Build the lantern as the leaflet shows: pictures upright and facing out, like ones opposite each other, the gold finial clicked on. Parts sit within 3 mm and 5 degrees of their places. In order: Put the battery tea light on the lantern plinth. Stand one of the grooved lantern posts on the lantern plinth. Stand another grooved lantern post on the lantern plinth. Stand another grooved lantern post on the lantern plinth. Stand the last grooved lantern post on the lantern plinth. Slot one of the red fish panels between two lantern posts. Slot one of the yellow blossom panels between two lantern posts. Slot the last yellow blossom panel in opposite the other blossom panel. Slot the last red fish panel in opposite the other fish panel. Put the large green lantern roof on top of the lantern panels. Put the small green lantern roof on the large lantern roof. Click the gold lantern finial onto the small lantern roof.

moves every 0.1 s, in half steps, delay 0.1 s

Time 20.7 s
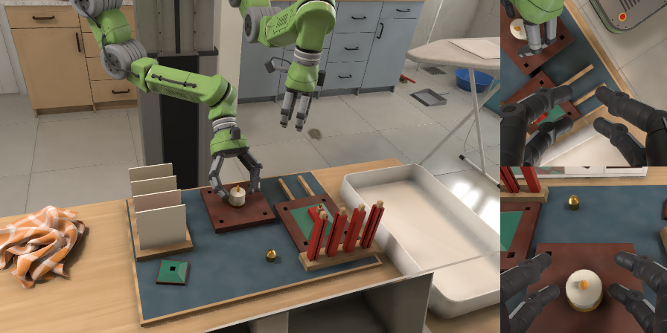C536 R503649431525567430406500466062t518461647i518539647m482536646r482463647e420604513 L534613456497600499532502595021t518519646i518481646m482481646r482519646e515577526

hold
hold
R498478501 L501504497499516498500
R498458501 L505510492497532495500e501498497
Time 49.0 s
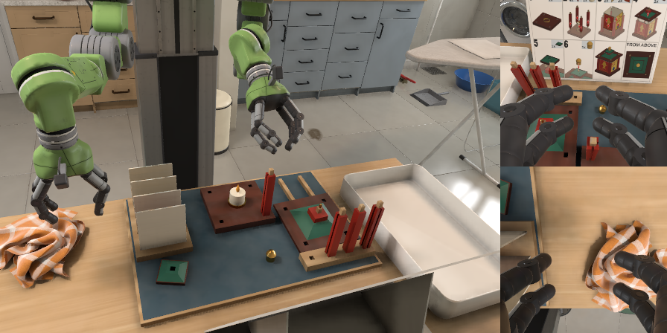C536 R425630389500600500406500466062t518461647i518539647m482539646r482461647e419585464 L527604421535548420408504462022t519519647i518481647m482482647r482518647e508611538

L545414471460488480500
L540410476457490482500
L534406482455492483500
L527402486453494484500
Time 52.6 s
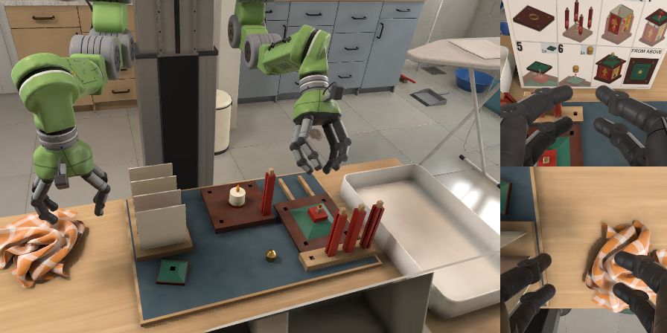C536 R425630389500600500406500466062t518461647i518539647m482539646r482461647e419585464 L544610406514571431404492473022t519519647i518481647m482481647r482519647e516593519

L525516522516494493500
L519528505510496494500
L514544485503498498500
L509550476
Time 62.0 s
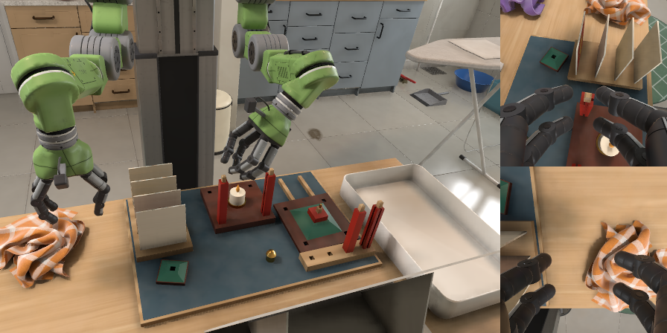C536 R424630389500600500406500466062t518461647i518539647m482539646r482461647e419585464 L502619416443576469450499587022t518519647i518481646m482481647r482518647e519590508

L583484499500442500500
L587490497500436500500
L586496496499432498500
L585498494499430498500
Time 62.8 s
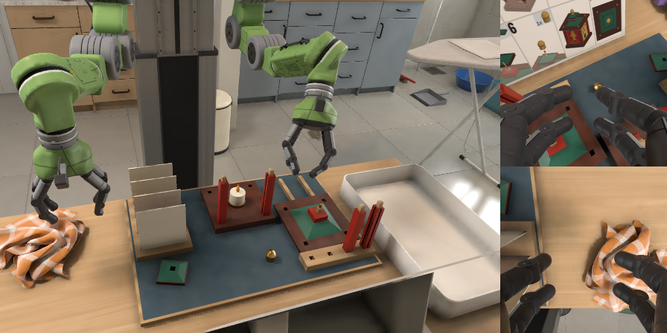C536 R425630389500600500406500466062t518461647i518539647m482539646r482461647e419585464 L541618412494576436400499507022t518519647i518482646m482481647r482519647e518595521

L590510486501438497500
L581516487501450497500
L565518487499466498500
L542518489
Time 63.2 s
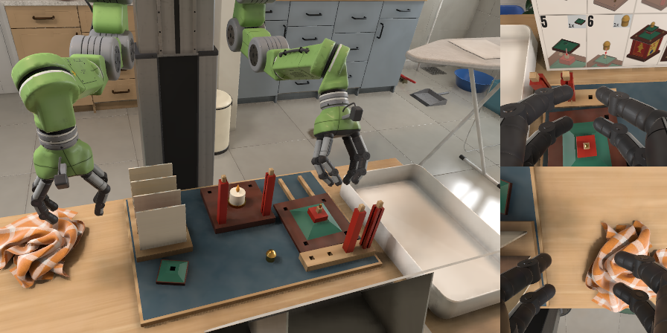C536 R425630389500600500406500466062t518461647i518539647m482539646r482461647e419585464 L559621409518577438404499470022t518519647i518482646m482481647r482519647e520595517

L522514494501496497500
L508506498
hold
Le505552485
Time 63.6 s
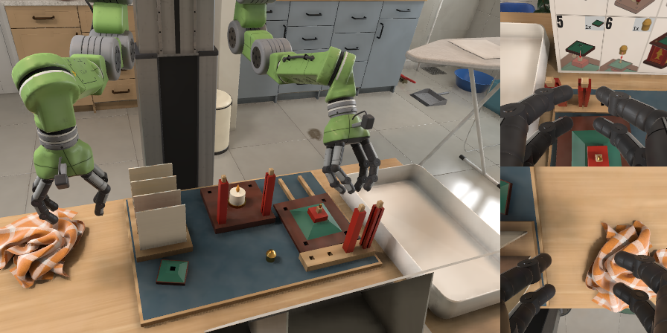C536 R425630389500600500406500466062t518461647i518539647m482539646r482461647e419585464 L562623408520577439405500469022t518519647i518482646m482481647r482519647e521595515

Le505552485
hold
L501502502
L502514492
L505528481
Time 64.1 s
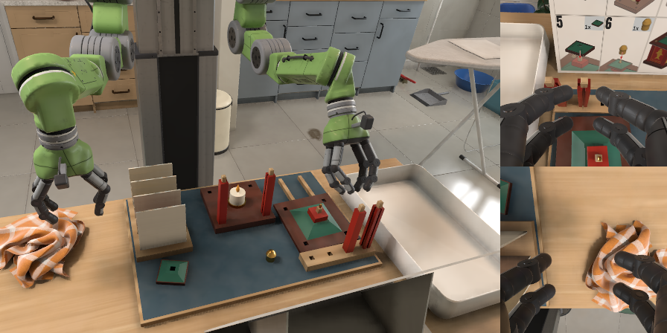C536 R425630389500600500406500466062t518461647i518539647m482539646r482461647e419585464 L562623407520577439405500469022t518519647i518482646m482481647r482519647e522595515

L505536476497500499500
L505536481
L503532489
L501526495
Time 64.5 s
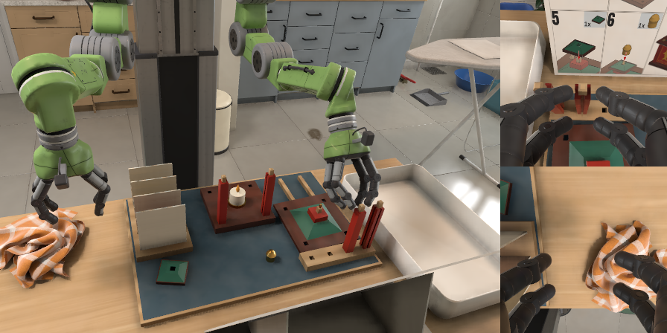C536 R425630389500600500406500466062t518461647i518539647m482539646r482461647e419585464 L563631402520576438405500469022t518519647i518482646m482481647r482519647e522598512

L502514499
L502504503500500500500
hold
hold
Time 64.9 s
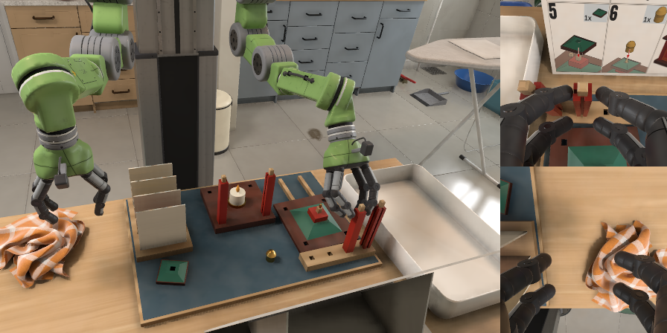C536 R425630389500600500406500466062t518461647i518539647m482539646r482461647e419585464 L564634402520576438405500469022t518519647i518482646m482481647r482519647e523598512

Lt500497500i500503500m500503500r500497500
Lt500495500i500505500m500505500r500495500
Lm500505500r500495500
Lt500495500i500505500m500505500r500495500
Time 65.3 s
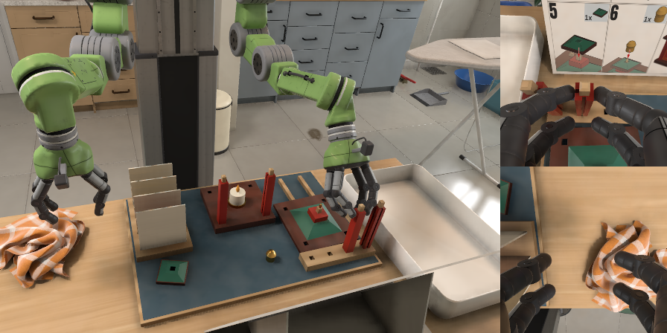C536 R425630389500600500406500466062t518461647i518539647m482539646r482461647e419585464 L564634402520576438405500469016t518516647i518484647m482485647r482515647e523598512

Lt501500500i500500499m500505500r500495500
Lm500505500r500495500
Lm500506500r500494500
Lm500506500r500494500
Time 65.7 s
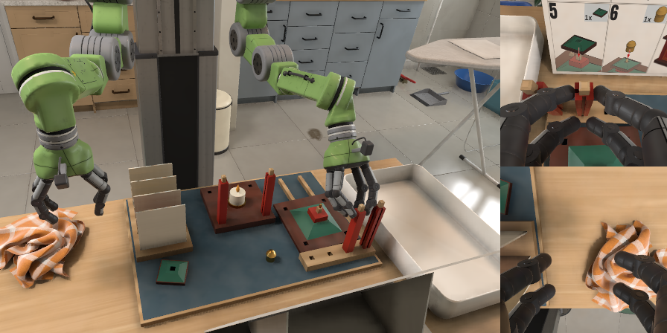C536 R425630389500600500406500466062t518461647i518539647m482539646r482461647e419585464 L564634402520576438405500469017t519516647i518484646m482491647r482509647e523598512

Lt500496499i500504499m500505498r500495498
Lt500488495i500515494m500514492r500486492
Lt500481491i500525488m500523485r500477485
L501496502t500480490i500528486m500526484r500474484
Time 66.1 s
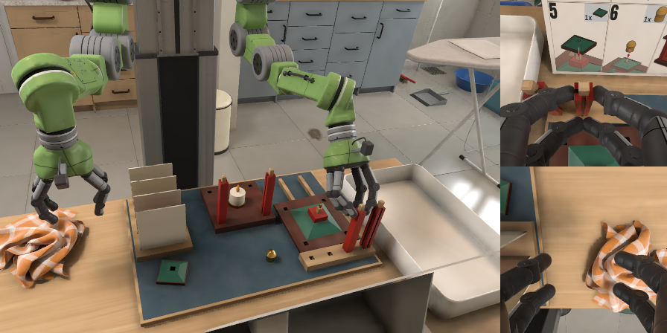C536 R425630389500600500406500466062t518461647i518539647m482539646r482461647e419585464 L564634402520576438405500469012t519514646i518485646m482495645r482505645e523598512

L501482502e503500493
L499466503
L499458503
L498456504500502500500
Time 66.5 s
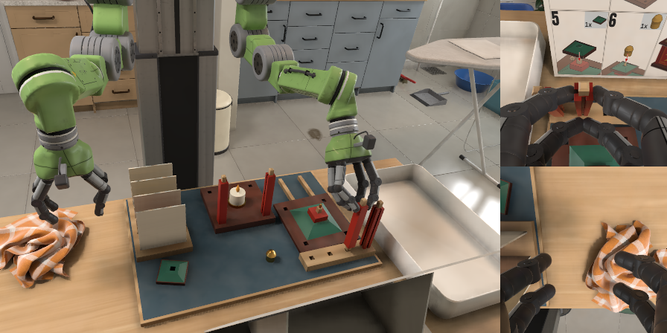C536 R425630389500600500406500466062t518461647i518539647m482539646r482461647e419585464 L564628402520576438405500469012t519513646i518486645m482495645r482505645e523597511

L489444509500508500500
L479432515500516500500
L461424525500524500500
L444424535500530500500
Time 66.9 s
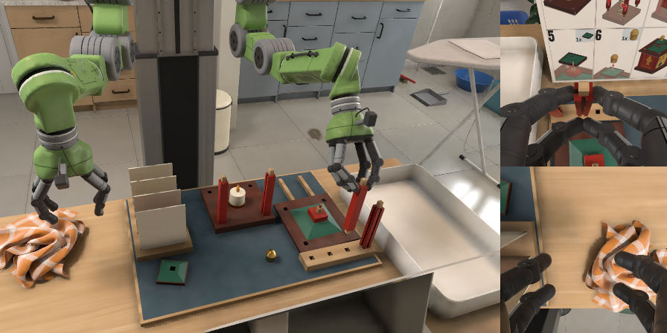C536 R425630389500600500406500466062t518461647i518539647m482539646r482461647e419585464 L559615405514576436402500479012t519513646i518486645m482495645r482505645e523592513

L431428541501534502500
L424436545501538502500
L419442548501540502500
L417450549503542501500
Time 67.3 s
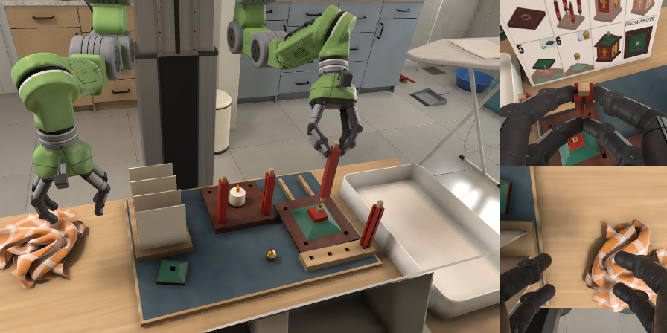C536 R425630389500600500406500466062t518461647i518539647m482539646r482461647e419585464 L542601414497575434400500505012t519513646i518486645m482495645r482505645e520592517

L415454548503544501500
L413460549501546502500
L410464551501548502500
L409470554503548501500
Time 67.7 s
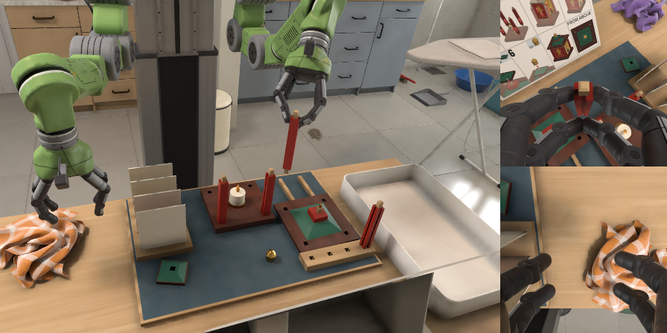C536 R425630389500600500406500466062t518461647i518539647m482539646r482461647e419585464 L523592424476576439407501537012t519513646i518486645m482495645r482505645e518594518

L409476554503548501500
L408482552501546502500
L409492550501544502500
L412504548503542501500
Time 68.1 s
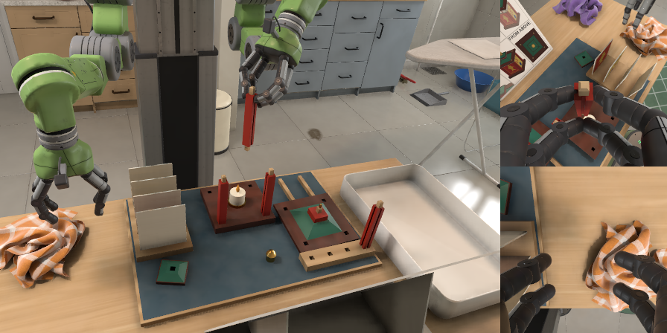C536 R425630389500600500406500466062t518461647i518539647m482539646r482461647e419585464 L503588435458576450424501565012t519513646i518486645m482495645r482505645e516595519

L427518541503538501500
L443530534503532501500
L464548521501528502500
L481564511501526502500
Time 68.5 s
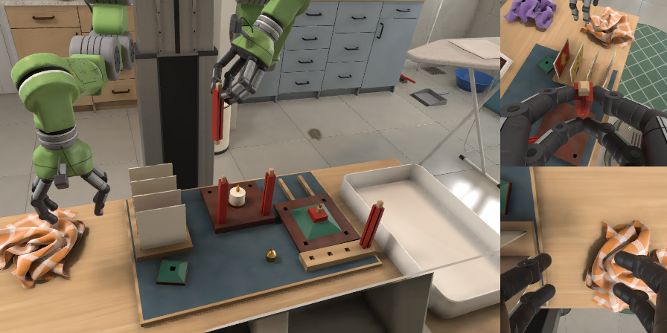C536 R424630389500600500406500466062t518461647i518539647m482539646r482461647e419585464 L490594442448576462442501582012t519513646i518486645m482495645r482505645e513598522

L491584505501530502500
L498600501500532500500
L503606501500530500500
L503598501500524500500
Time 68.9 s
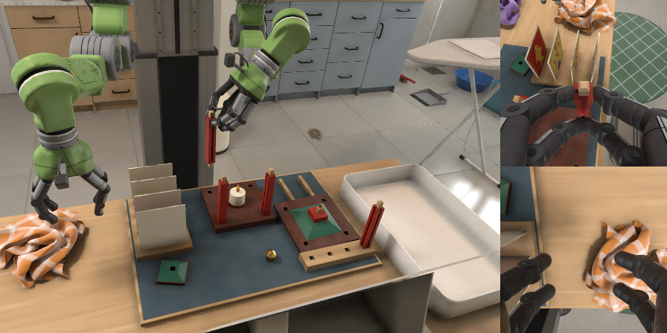C536 R425630389500600500406500466062t518461647i518539647m482539646r482461647e419585464 L489615442440576475462501592012t519513646i518486645m482495645r482505645e513607523

L501576502500516500500
L499552503
L499524503
hold
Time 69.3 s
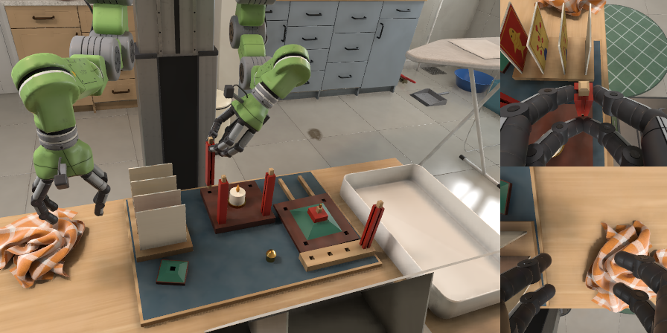C536 R425630389500600500406500466062t518461647i518539647m482539646r482461647e419585464 L489627442439576479469500595012t519513646i518486645m482495645r482505645e513612524

hold
L501500502
L501504502500502500500
L503508501500504500500
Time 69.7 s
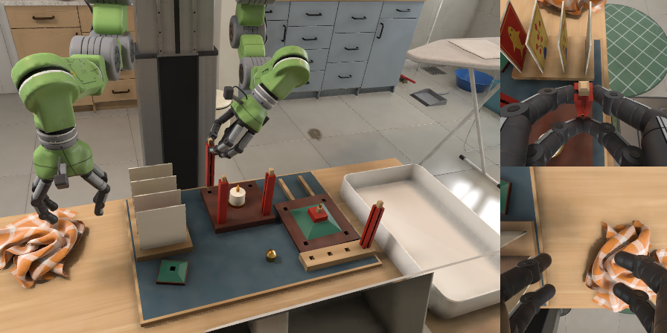C536 R425630389500600500406500466062t518461647i518539647m482539646r482461647e419585464 L489628442439576480469500595012t519513646i518486645m482495645r482505645e513612524

L503510501500504500500
L501510502500504500500
L499510503
L500510504
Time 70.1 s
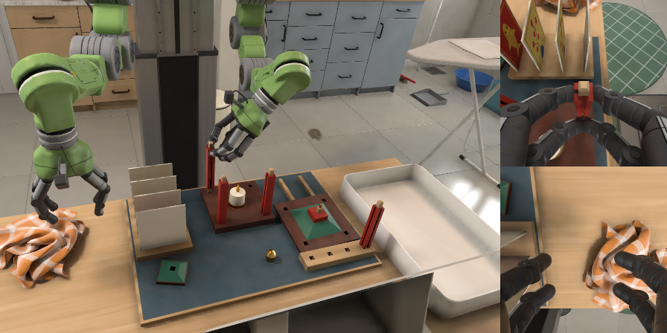C536 R425630389500600500406500466062t518461647i518539647m482539646r482461647e419585464 L489630442438576481472500596012t519513646i518486645m482495645r482505645e513613523

L502510503
L501510502
L501510502
L499510503
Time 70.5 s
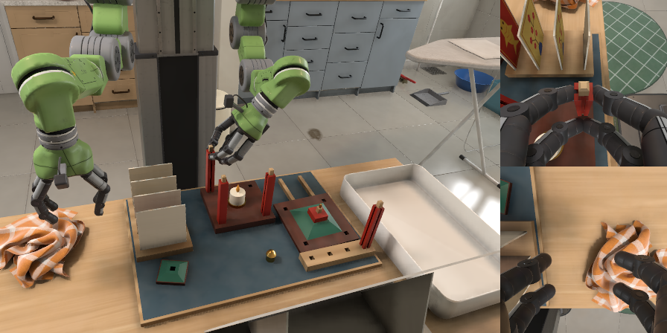C536 R425630389500600500406500466062t518461647i518539647m482539646r482461647e419585464 L489633442438576482472500596012t519513646i518486645m482495645r482505645e513614524

L499506503
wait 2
L501500502t500488495i500519492m500517491r500483491
Lt500497499i500505498m500504498r500496498
Lt500501500i500499500m500499500r500501500
Lt500501500i500499500m500499500r500501500
Lt500502500i500498500m500499500r500501500
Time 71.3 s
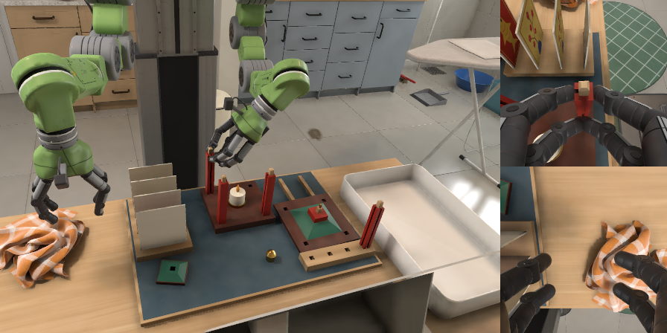C536 R425630389500600500406500466062t518461647i518539647m482539646r482461647e419585464 L489634442438576481472500596016t519516646i518484646m482493646r482507646e513615524

Lt500502500i500498500m500498500r500502500
Lt500504500i500496500m500497500r500503500
Lt500502500i500497500m500494500r500506500
Li500499500m500491500r500509500
Li500501501m500492501r500508501
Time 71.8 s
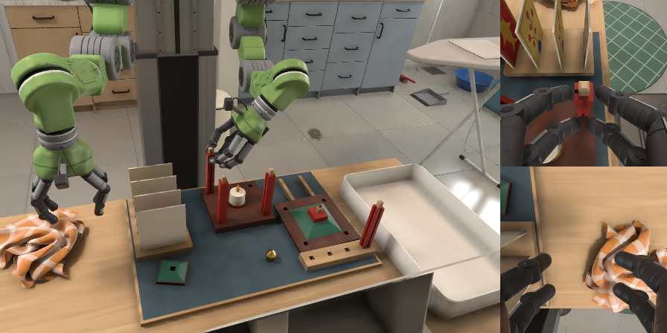C536 R425630389500600500406500466062t518461647i518539647m482539646r482461647e419585464 L489634442438576481472500596023t519519646i518480646m482487646r482513646e513615524

L499492503
L499474503
L504460502500498500500
L510454501500494500500t499500500m500499500r500501500
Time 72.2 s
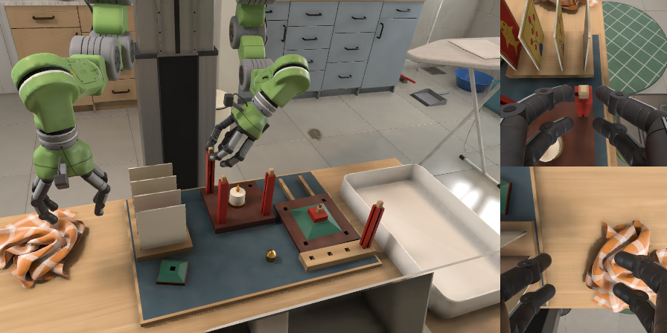C536 R425630389500600500406500466062t518461647i518539647m482539646r482461647e419585464 L489629442438576481471501596022t519519646i518481647m482482647r482518647e513612524

L521456497500486500500
L546460487500476500500
L569466480500466500500
L583474476500456500500
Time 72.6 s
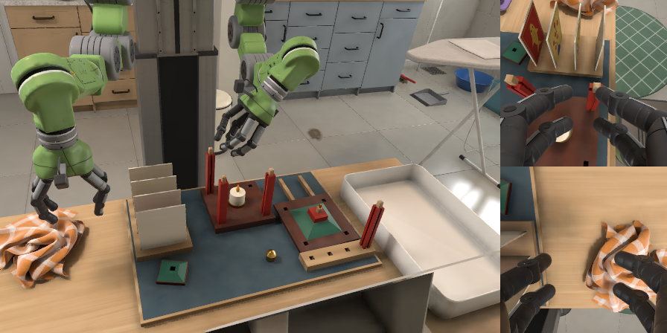C536 R424630389500600500406500466062t518461647i518539647m482539646r482461647e419585464 L499621439442576471455500589022t518519646i518481647m482481647r482519647e516609523

L591480474498448501500
L593486473498442501500
L592490471500440500500
L592492471499438498500
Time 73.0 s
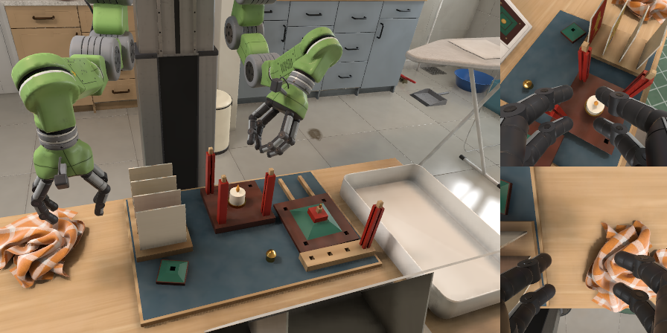C536 R425630389500600500406500466062t518461647i518539647m482539646r482461647e419585464 L519617432458576450423499564021t518519646i518481647m482481647r482519647e519609524

L594496470499436498500
L593500468499434498500
L593502468499436498500
L593502468499438498500
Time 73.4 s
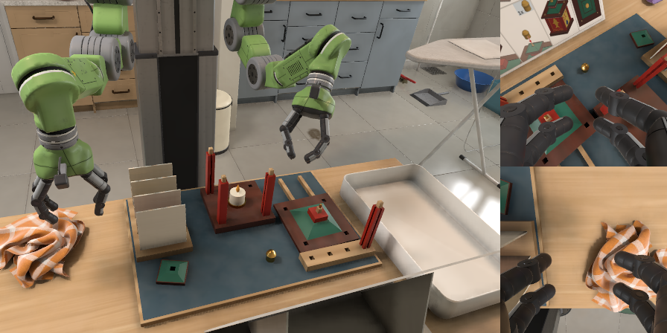C536 R425630389500600500406500466062t518461647i518539647m482539646r482461647e419585464 L540617425485576437402499522021t518519646i518481647m482481647r482519647e521611523

L592504466499440498500
L591506465499446498500
L589510466499452498500
L581514468498460497500
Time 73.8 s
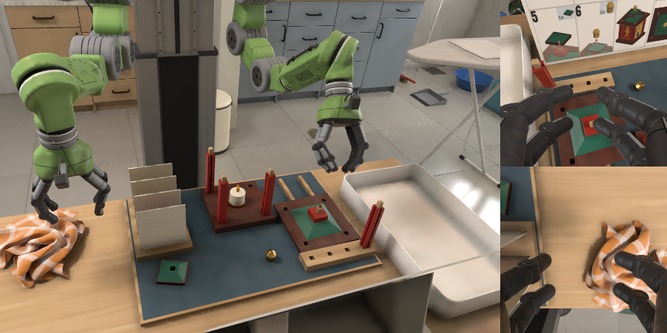C536 R425630389500600500406500466062t518461647i518539647m482539646r482461647e419585464 L561619417510577437402499483021t518519646i518481647m482481647r482519647e524609516

L567516472498470497500
L545516478499482498500
L527514486
L510508494
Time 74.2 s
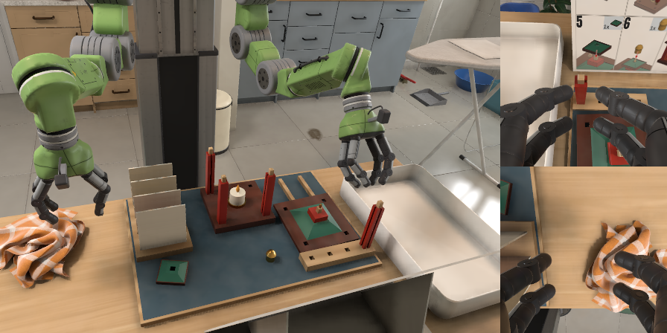C536 R425630389500600500406500466062t518461647i518539647m482539646r482461647e419585464 L572623412520577439405499468021t518519646i518481647m482481647r482519647e527608512

hold
hold
hold
Le503518493
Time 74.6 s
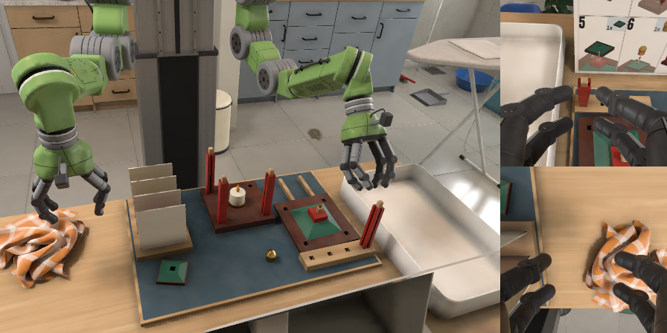C536 R425630389500600500406500466062t518461647i518539647m482539646r482461647e419585464 L573623411520576439405500468021t518519646i518481647m482481647r482519647e527609512

hold
L501498502
hold
L501508495
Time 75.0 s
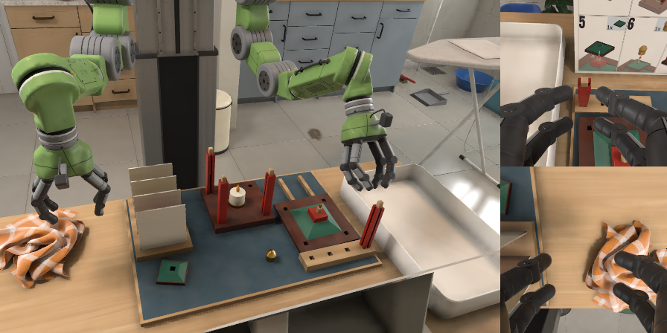C536 R425630389500600500406500466062t518461647i518539647m482539646r482461647e419585464 L573623411520576439405500468021t518519646i518481647m482481647r482519647e528610511

Re501498497 L504524484e503510486
L507534477
L507536477
L504532484
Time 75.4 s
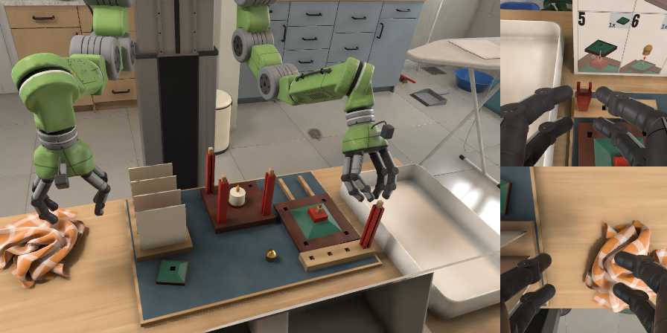C536 R425630389500600500406500466062t518461647i518539647m482539646r482461647e419585464 L574630407520576439405500468021t518519646i518481647m482481647r482519647e529611509

L503530493
L500518500
hold
L499500503
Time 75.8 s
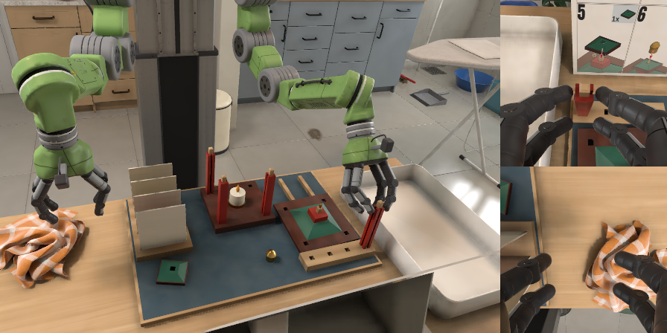C536 R425630389500600500406500466062t518461647i518539647m482539646r482461647e419585464 L574634405520576439405500468021t518519646i518481647m482481647r482519647e528613509

Lt500499500i500502500m500501500r500499500
Lt500495500i500506500m500505500r500495500
hold
Lt500495500i500506500m500505500r500495500
Lt500501500i500501499m500505500r500495500
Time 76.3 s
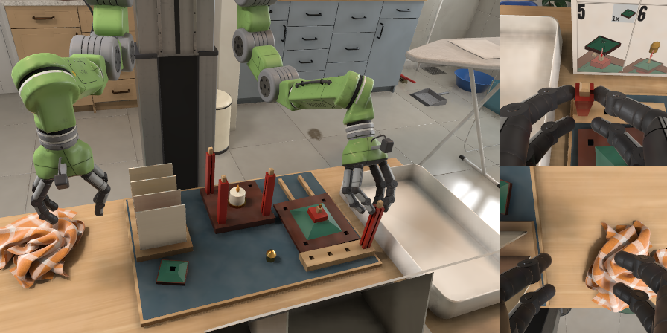C536 R425630389500600500406500466062t518461647i518539647m482539646r482461647e419585464 L575634405520576439405500468015t518516647i518484647m482485647r482515647e528613509

Lm500505500r500495500
Lm500505500r500495500
Lm500505500r500495500
Lm500505500r500495500
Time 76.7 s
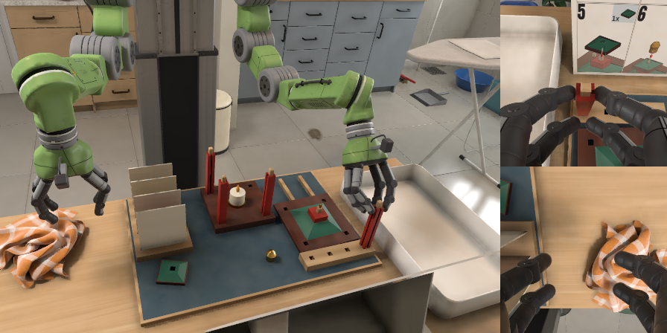C536 R425630389500600500406500466062t518461647i518539647m482539646r482461647e419585464 L575634405520576439405500468017t518517647i518485647m482491647r482509647e528613509

Lt500494498i500507497m500506497r500494497
Lt500487495i500518492m500516491r500484491
Lt500480491i500527486m500525484r500475484
L499486503t500480490i500528485m500525484r500475484
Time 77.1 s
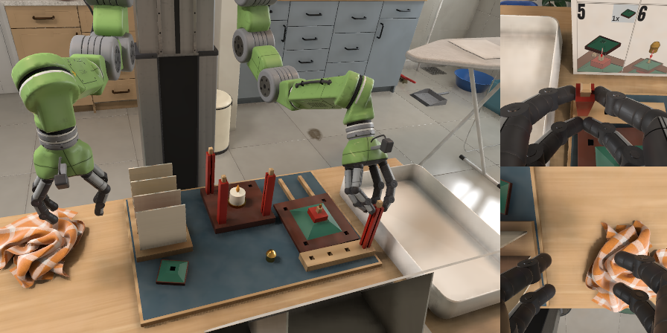C536 R425630389500600500406500466062t518461647i518539647m482539646r482461647e419585464 L575634405520576439405500468013t518515646i518486646m482495645r482505645e528613509

L499470503i500528486m500525485r500475485
L499460503t500481491
L498456501
L492452507
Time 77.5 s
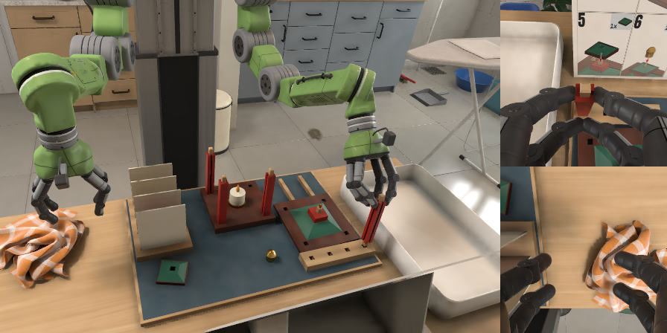C536 R425630389500600500406500466062t518461647i518539647m482539646r482461647e419585464 L574628406521576439405500468012t518514646i518487646m482495645r482505645e529610507

L485444514
L465442528
L445446544
L429460556500500500500
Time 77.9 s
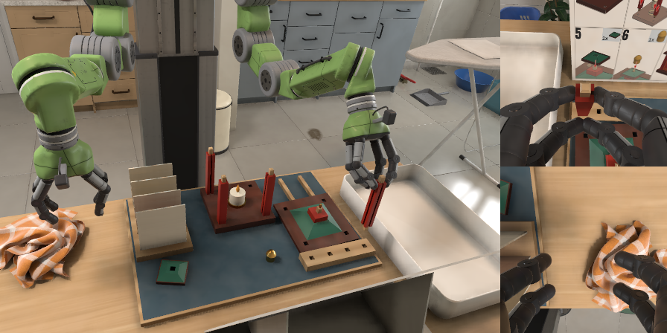C536 R425630389500600500406500466062t518461647i518539647m482539646r482461647e419585464 L569617409521576438405500468012t518514646i518487646m482495645r482505645e526607510

L418472562
L413484566
L413494568
L413502568
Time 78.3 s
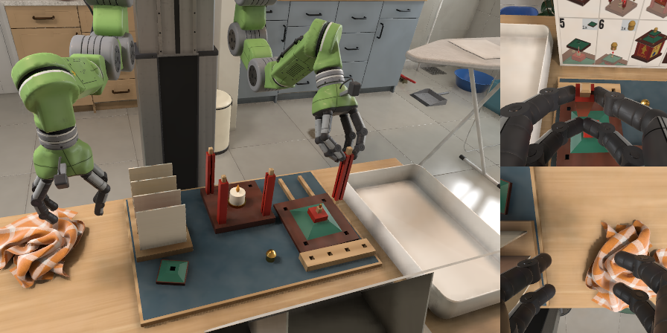C536 R424630389500600500406500466062t518461647i518539647m482539646r482461647e419585464 L551611423521575438405500468012t518514646i518487646m482495645r482505645e517611522

L413508568
L413514568
L412520567
L412526567
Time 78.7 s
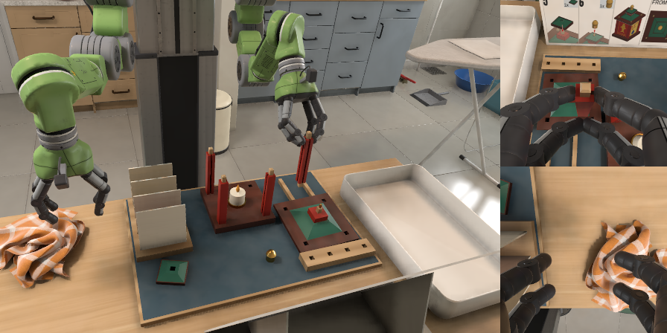C536 R425630389500600500406500466062t518461647i518539647m482539646r482461647e419585464 L532613437521575438405500468012t518514646i518487646m482495645r482505645e509614538

L416532566
L424540559
L435544551
L454544537
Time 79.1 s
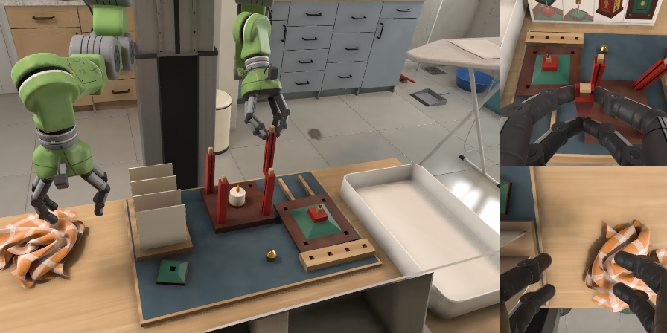C536 R424630389500600500406500466062t518461647i518539647m482539646r482461647e419585464 L515620450521576438405500468012t518514646i518487646m482495645r482505645e509617553

L474540523
L488528512
hold
L499502503
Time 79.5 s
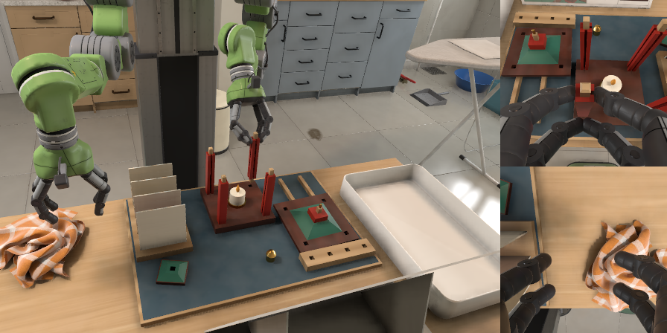C536 R425630389500600500406500466062t518461647i518539647m482539646r482461647e419585464 L510627454521576438405500468012t518514646i518487646m482495645r482505645e510618558

L499500503500502500500
hold
hold
hold
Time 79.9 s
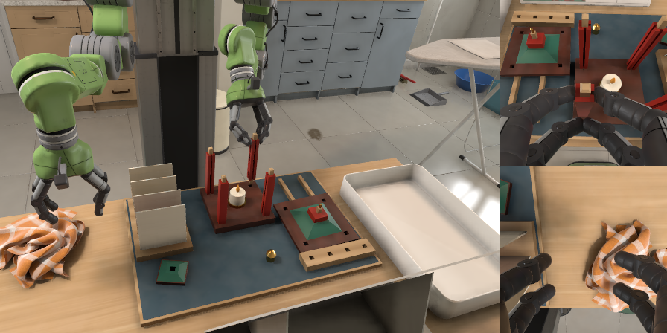C536 R425630389500600500406500466062t518461647i518539647m482539646r482461647e419585464 L510627454520576438405500469012t518514646i518487646m482495645r482505645e510618558

L501502502
L498506501
L498510501
L499510503
L499510503
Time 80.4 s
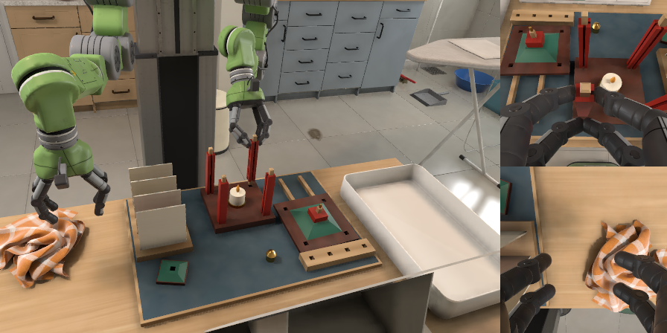C536 R425630389500600500406500466062t518461647i518539647m482539646r482461647e419585464 L510629454520576438405500469012t518514646i518487646m482495645r482505645e510619559

L499510503
L501510502
L501510502
L501508502
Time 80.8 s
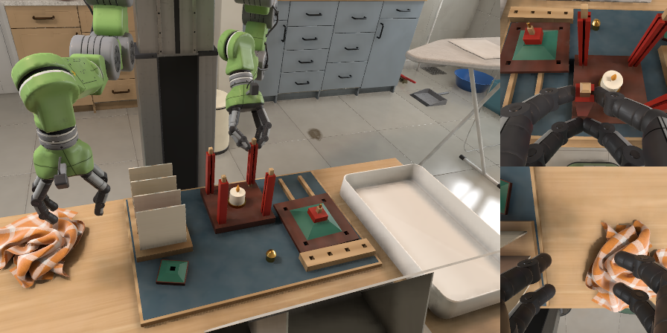C536 R425630389500600500406500466062t518461647i518539647m482539646r482461647e419585464 L510631454520576438405500469012t518514646i518487646m482495645r482505645e511620560

L499510503
L499510503
L499506503
hold
